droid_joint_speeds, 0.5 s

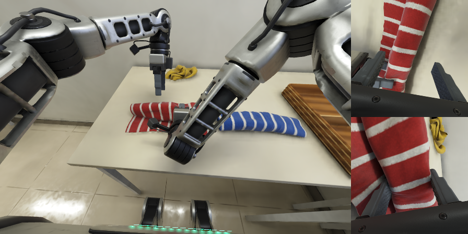R joints 112 -10 -135 121 -142 89 60, 433 -4 44, 90 -2 -43, 43 -1 90, 60. L joints 98 9 -99 49 -65 107 -50, 499 81 111, -39 1 -92, 92 -3 -39, 76. Torso joints 315. Base. Head 3 49. Camera 118 4 385, 66 3 -75, 5 -100 0

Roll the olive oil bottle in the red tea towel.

[0.00, 0.00, 0.00, 0.00, 0.00, 0.00, 0.00, 0.55, -0.14, -0.06, 0.00, 0.18, 0.03, -0.12, 0.21, 0.31, 0.000, 0.000, 0.000, 0.000, 0.00, 0.00]
